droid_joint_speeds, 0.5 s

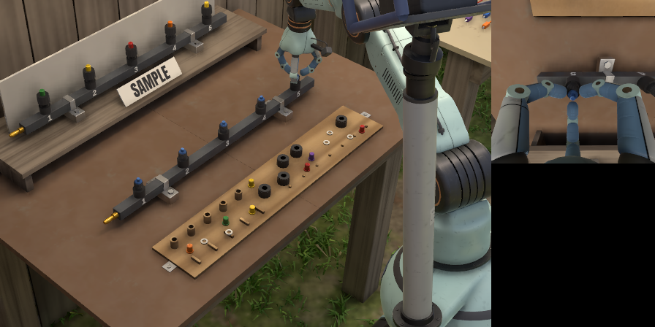R joints 26 49 58 5 65 -88, 567 -280 885, 0 0 -100, 50 87 0, 23, tips 0 -19 132, 18 9 132, -17 9 132. Torso joints 236. Base. Camera -495 1148 2109, 49 -57 -65, -75 -66 2

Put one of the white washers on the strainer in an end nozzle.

[0.02, -0.15, 0.20, 0.01, -0.05, 0.32, 0.84, 0.000, 0.000, 0.000, -0.002, 0.002, 0.002, 0.000, 0.000, 0.000, 0.000, 0.000, 0.000, 0.000]
